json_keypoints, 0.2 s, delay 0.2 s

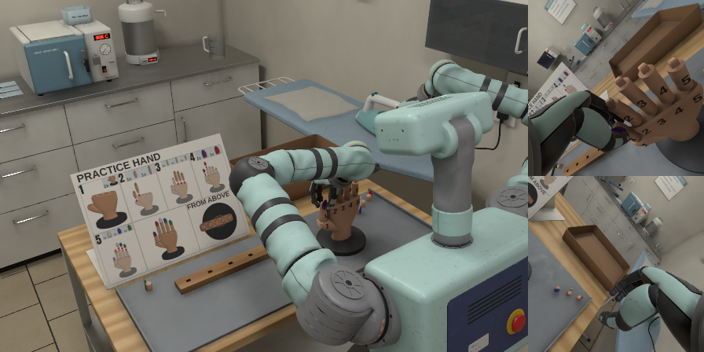R 517 -365 274, 0 0 -100, 100 9 0, 28, tips 13 19 104, 18 60 105, 3 60 105. L 496 -73 155, 4 0 -100, -98 -18 -4, 14, tips 12 -26 104, 18 -52 105, 3 -52 105. Base. Camera -397 649 881, 75 -45 -49, -53 -85 -3
{"right": {"points": [517.1, -364.5, 394.1, 492.8, -366.8, 274.2, 540.5, -362.4, 274.0], "thumb": [12.5, 19.3, 104.2], "index": [17.7, 59.7, 105.0], "middle": [3.5, 59.9, 105.0]}, "left": {"points": [491.1, -72.2, 274.6, 479.9, -75.6, 154.0, 513.0, -69.7, 155.4], "thumb": [11.7, -25.8, 103.9], "index": [17.7, -52.4, 105.2], "middle": [2.8, -51.8, 105.2]}, "base": [0.0, 0.0, 0.000]}

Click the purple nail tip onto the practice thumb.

{"right": {"points": [517.3, -364.4, 394.0, 492.8, -366.8, 274.1, 540.9, -362.4, 273.9], "thumb": [12.7, 19.0, 104.2], "index": [17.7, 59.8, 105.0], "middle": [3.5, 60.4, 105.2]}, "left": {"points": [491.3, -72.1, 273.3, 472.6, -76.8, 152.3, 520.5, -68.3, 154.4], "thumb": [12.6, -18.7, 103.9], "index": [17.3, -59.8, 105.3], "middle": [2.8, -60.3, 105.2]}}
